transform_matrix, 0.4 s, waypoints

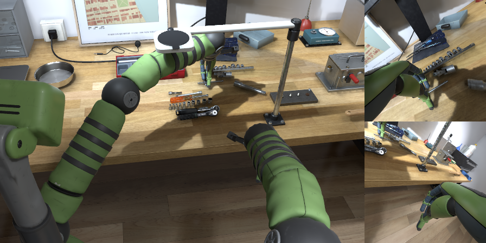R 550 -125 825, 0 0 -100, 100 0 0, 26, tips 15 21 147, 23 61 144, 6 61 143. L 841 261 824, -2 -2 -100, -69 -72 2, 32, tips 15 -19 147, 23 -67 144, 6 -66 143. Camera -140 -351 1628, 60 45 -66, 60 -80 0
right matrix: -0.001 1.000 -0.002 0.550 1.000 0.001 -0.001 -0.125 -0.001 -0.002 -1.000 0.825; gripper: 0.026; thumb: 0.015 0.021 0.147; index: 0.023 0.061 0.144; middle: 0.006 0.061 0.143
left matrix: 0.725 -0.689 -0.018 0.841 -0.689 -0.725 -0.017 0.261 -0.002 0.025 -1.000 0.824; gripper: 0.032; thumb: 0.015 -0.019 0.147; index: 0.023 -0.067 0.144; middle: 0.006 -0.066 0.143

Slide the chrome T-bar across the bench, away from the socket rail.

right matrix: -0.001 1.000 -0.001 0.550 1.000 0.001 -0.001 -0.125 -0.001 -0.001 -1.000 0.825; thumb: 0.015 0.020 0.147; middle: 0.006 0.062 0.144
left matrix: 0.706 -0.707 -0.026 0.855 -0.708 -0.706 -0.024 0.256 -0.001 0.035 -0.999 0.828; gripper: 0.023; thumb: 0.015 -0.026 0.147; index: 0.023 -0.061 0.143; middle: 0.006 -0.062 0.143
